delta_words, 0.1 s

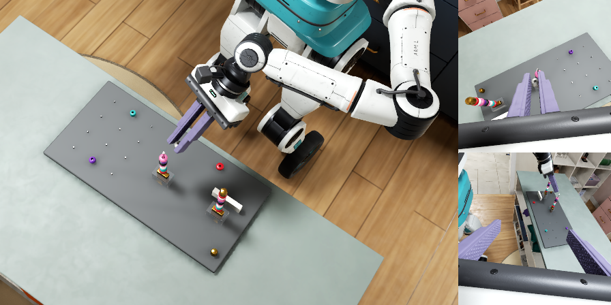R -135 957 955, 43 57 -70, -81 -10 -58, 128. L 20 1150 514, -50 78 -37, -60 0 80, 14. Camera 1344, 10 91 39, 99 -11 0

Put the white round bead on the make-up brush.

R right 0 L left 12 up 3 tipaway 0 close 14
